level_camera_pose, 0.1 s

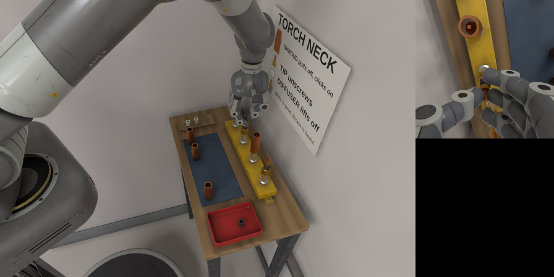R 109 587 655, 0 100 0, -100 0 -2, 3, tips 0 -13 175, 30 5 176, 0 13 179, -30 6 176. Base. Camera 1611, -2 73 69, 100 3 0
R527647414500600500400500498003t500500500i500500500m500500500r500500500 B500500500

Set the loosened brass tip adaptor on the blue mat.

R527645414500600500400500498000t500506497m500491496r500501500
